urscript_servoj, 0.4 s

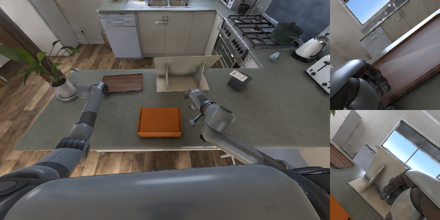R joints -11 53 -34 143 -15 -54 57, 455 -152 191, 41 8 -91, 89 19 42, 35, tips 16 21 123, 26 72 125, 6 73 124, -15 73 121. L joints 26 24 -3 60 21 -38 6, 714 405 22, 21 2 -98, -97 -9 -21, 29, tips 17 -23 123, 26 -69 125, 6 -69 125, -15 -69 121. Torso joints 810. Base. Head -4 57. Camera 119 -5 651, 54 -4 -84, -7 -100 0
servoj([-0.1913, 0.9289, -0.5981, 2.4901, -0.2555, -0.9360, 0.9951]) # right
rq_move(161) # right
set_thumb([0.016, 0.021, 0.123]) # right
set_index([0.026, 0.072, 0.125]) # right
set_middle([0.006, 0.073, 0.124]) # right
set_ring([-0.015, 0.073, 0.121]) # right
servoj([0.4583, 0.4201, -0.0580, 1.0510, 0.3622, -0.6549, 0.1002]) # left
rq_move(177) # left
set_thumb([0.017, -0.023, 0.123]) # left
set_index([0.026, -0.069, 0.125]) # left
set_middle([0.006, -0.069, 0.125]) # left
set_ring([-0.015, -0.069, 0.121]) # left
set_torso([0.810])
set_base([0.000, 0.000, 0.0000])
set_head([-0.0655, 0.9996])

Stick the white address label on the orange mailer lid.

set_middle([0.006, 0.073, 0.125]) # right
servoj([0.4340, 0.4504, -0.0354, 1.2115, 0.3579, -0.7905, 0.1298]) # left
rq_move(179) # left
set_thumb([0.017, -0.024, 0.123]) # left
set_base([0.000, 0.000, -0.0001])
